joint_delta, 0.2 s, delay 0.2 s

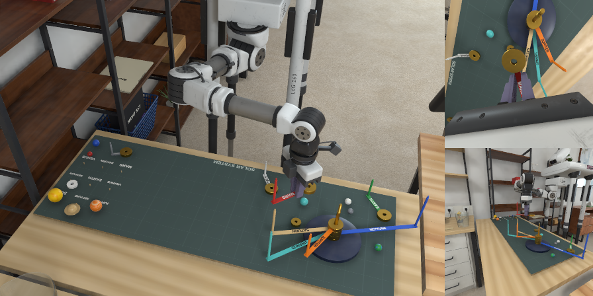R joints 19 101 -85 96 -78 94 -56, 692 258 201, -1 -1 -100, 73 69 -1, 11. Torso joints 641. Base. Camera 1542 305 1086, -72 -21 -66, -29 96 0

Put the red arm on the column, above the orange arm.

R368486499375474519129489 B500500500
